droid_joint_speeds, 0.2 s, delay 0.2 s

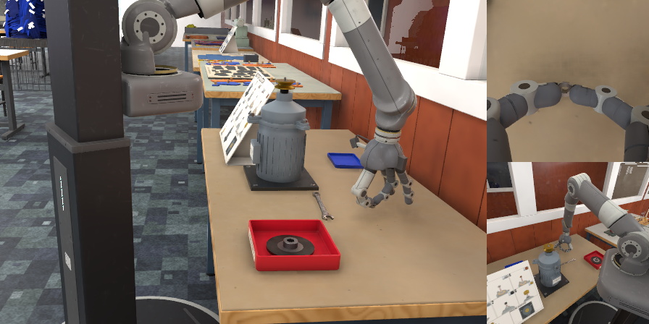R joints 23 59 -19 93 25 43 -76, 523 -324 31, 2 9 -100, 100 0 2, 7, tips 0 -19 158, 30 107 170, 0 12 160, -30 106 170. Torso joints 762. Base. Camera -400 -1036 488, 55 78 -31, 82 -57 4

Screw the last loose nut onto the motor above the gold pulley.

[0.43, 0.06, 0.24, -0.14, 0.10, 0.38, -0.24, 1.00, 0.000, 0.000, 0.000, 0.000, 0.000, 0.000, 0.000, 0.000, 0.000, 0.000, 0.000, 0.000, 0.000, 0.000, 0.000, 0.00]
